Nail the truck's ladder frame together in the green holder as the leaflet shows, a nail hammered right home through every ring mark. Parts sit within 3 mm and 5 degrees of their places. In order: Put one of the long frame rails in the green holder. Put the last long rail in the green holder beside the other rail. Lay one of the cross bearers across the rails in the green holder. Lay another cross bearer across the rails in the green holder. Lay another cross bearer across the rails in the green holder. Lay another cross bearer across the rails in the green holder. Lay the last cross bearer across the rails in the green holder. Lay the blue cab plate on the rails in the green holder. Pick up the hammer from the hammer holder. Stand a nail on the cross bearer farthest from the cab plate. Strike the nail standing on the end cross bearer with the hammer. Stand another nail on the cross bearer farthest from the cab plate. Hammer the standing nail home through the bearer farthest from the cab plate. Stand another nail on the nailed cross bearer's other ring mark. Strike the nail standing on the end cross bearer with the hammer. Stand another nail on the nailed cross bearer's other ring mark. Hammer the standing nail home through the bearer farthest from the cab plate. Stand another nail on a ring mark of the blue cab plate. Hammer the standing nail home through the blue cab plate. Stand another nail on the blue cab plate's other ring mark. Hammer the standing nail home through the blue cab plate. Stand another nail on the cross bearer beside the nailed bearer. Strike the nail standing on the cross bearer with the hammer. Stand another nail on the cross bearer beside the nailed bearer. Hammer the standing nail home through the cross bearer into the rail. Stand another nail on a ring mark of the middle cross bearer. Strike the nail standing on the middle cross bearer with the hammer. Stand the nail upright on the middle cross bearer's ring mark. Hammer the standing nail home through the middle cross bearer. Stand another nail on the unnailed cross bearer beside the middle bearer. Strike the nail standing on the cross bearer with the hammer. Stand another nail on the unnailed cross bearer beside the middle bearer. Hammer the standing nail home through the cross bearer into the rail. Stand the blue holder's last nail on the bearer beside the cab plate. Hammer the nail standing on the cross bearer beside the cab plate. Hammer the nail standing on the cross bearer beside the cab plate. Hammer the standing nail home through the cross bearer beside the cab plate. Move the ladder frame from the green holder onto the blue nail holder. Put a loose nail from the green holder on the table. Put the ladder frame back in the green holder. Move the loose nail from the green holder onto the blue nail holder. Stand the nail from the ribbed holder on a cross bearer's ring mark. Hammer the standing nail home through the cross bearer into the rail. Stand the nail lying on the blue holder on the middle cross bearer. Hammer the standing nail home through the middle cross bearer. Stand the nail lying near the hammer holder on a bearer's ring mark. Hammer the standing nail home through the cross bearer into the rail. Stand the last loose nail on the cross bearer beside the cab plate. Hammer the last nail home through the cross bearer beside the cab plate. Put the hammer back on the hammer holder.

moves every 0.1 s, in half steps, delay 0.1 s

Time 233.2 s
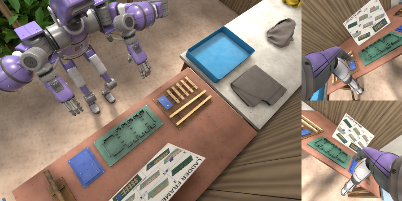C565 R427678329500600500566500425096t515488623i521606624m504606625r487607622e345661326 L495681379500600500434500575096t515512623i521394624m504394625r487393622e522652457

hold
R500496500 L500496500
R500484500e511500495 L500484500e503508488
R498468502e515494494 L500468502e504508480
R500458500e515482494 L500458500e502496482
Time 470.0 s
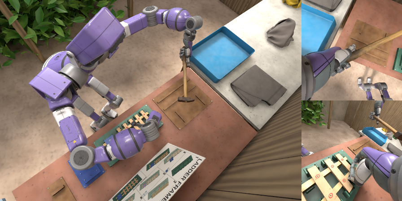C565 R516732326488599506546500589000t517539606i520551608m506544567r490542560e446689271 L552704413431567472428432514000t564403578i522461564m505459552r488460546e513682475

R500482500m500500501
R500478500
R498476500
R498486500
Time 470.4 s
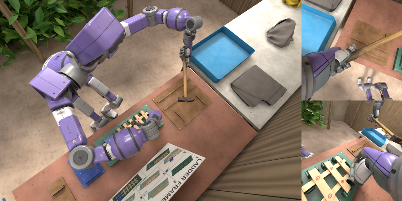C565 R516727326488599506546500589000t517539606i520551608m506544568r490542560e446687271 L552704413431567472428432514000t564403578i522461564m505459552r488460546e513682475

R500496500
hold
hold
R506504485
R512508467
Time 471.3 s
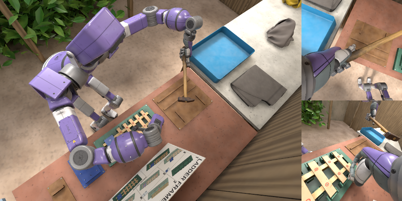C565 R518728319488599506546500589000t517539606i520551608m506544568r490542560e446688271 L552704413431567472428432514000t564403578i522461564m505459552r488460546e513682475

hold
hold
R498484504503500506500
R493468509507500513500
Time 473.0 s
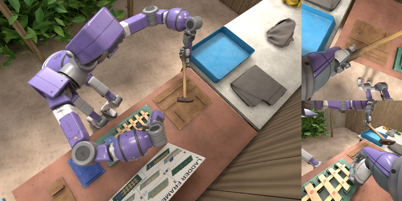C565 R512716324471594516548500588000t517539606i520550608m506544568r490542560e444683279 L550704414431567473429432515000t564403578i522461564m505459552r488460546e511682478

B455525473
B449529469
B445531466
B444532466
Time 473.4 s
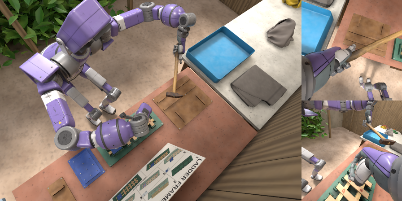C565 R493716336473594518555500583000t517539606i520550608m506544568r490542560e421683297 L539704422429567479430432521000t564403578i522461564m505459552r488460546e506682489

B447530468
B451528470
B456525473
B465520478
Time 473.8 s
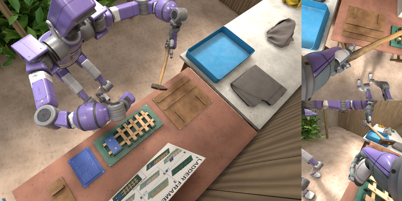C565 R473716351475595520563500578000t517539606i520550608m506544568r490542560e399683318 L528704432427567486432432528000t564403578i522461564m505459552r488460546e501682501

B475514484
B486508491
hold
hold
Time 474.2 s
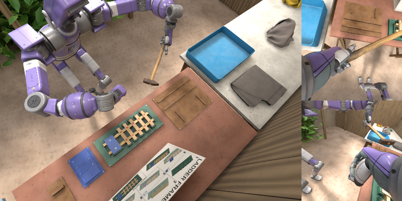C565 R466716358475595521566500575000t517539606i520550608m506544568r490542560e392683325 L523704437427567489433432531000t564403578i522461564m505459552r488460546e500682506

hold
hold
hold
hold
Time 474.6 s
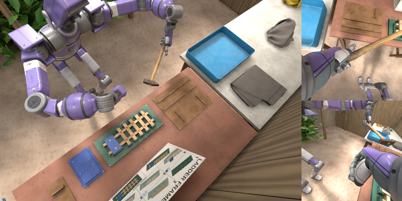C565 R466716357475595521566500575000t517539606i520550608m506544568r490542560e392683325 L524704436426567489433432530000t564403578i522461564m505459552r488460546e500682505

hold
R507498495493500493500 L507506477
R511496489485502486500 L515514453
R516496484480504482500 L522522430
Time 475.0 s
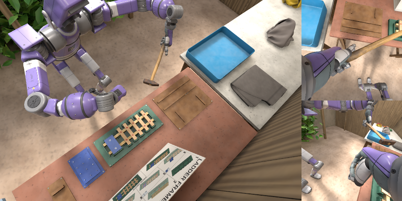C565 R467716357478596518566501575000t517539606i520550608m506544568r490542560e391682325 L525705433426567489433432530000t564403578i522461564m505459552r488460546e502682501

R520496482476504477500 L525526416
R522496480475504475500 L526530410
R524496481473504475500 L528530407496498500500
R522496480473504475500 L528528409
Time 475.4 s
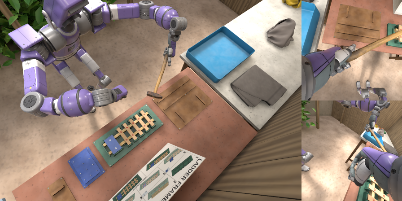C565 R472715352495600501569503573000t517539606i520550608m506544568r490542560e388681324 L530711416426566489434431530000t564403578i522461564m505459552r488460546e507685484

R522498480473504475500e482490496 L528528411
R522498480475504475500e484488496 L525528414
R522496480475504475500 L523524420494498497500
R522498480475504475500 L519520438
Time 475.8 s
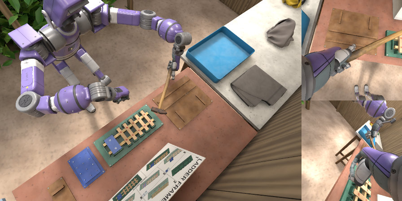C565 R478715347513597481571504570000t517539606i520550608m506544568r490542560e385679323 L536717397426566489434431530000t564403578i522461564m505459552r488460546e508685464

R522498480473504475500 L515512457
R522500482473504475500 L508504479
R522500480473504475500
R524500481473504475500
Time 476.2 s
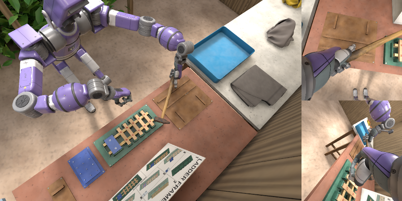C565 R484714342530588462574504567000t517539606i520550608m506544568r490542560e383680322 L538720389427567488433432529000t564403578i522461564m505459552r488460546e507684456

R524500481473504475500
R522500480475504475500
R522500478473504475500e498514500
R524502481473504475500e498518500
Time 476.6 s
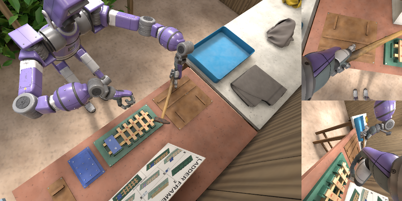C565 R490713337543572445577502564000t517539606i520550608m506544568r490542560e382683322 L539720389427567488433432529000t564403578i522461564m505459552r488460546e507684456

R524500481473504473500
R524500479473504475500
R524502479473504475500
R526502479473504475500t501504498i500497498m500500499r500500499
